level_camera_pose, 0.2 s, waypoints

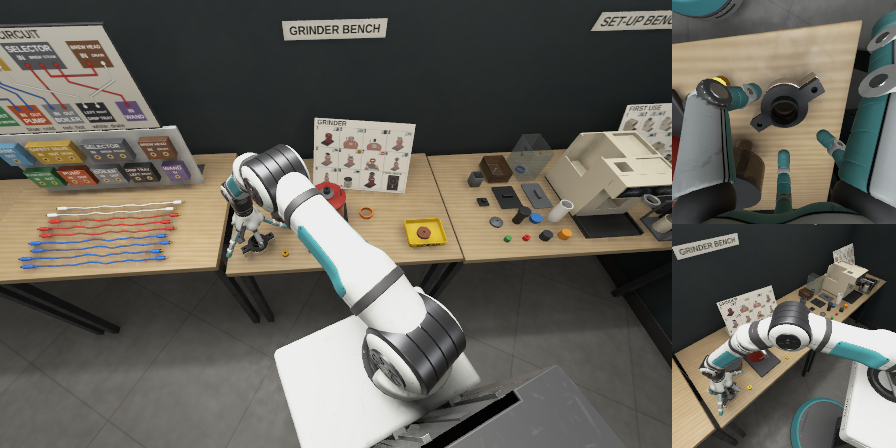R -301 914 594, 0 100 0, -56 0 83, 91, tips 0 -54 147, 112 -36 129, 31 43 147, -32 43 147, -111 -36 131. Base. Camera 1006, 0 82 58, 100 0 0
R425729398500600500444500583091t500500500i500500500m500500500r500500500l500500500 B500500500

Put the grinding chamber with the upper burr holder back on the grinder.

R425728398500600500444500583092l497499497
